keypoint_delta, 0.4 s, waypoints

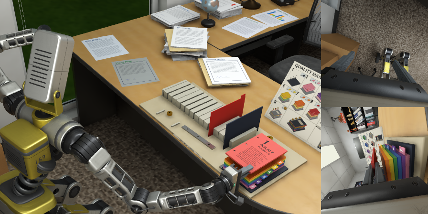R 369 1135 1154, 80 0 60, 0 100 0, 6. L -504 1053 1702, 0 100 0, 76 0 -65, 110. Base. Camera 1972, 1 59 81, 100 -2 0

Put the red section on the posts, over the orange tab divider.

R500507500500491500500511500 L500500500 B500500500
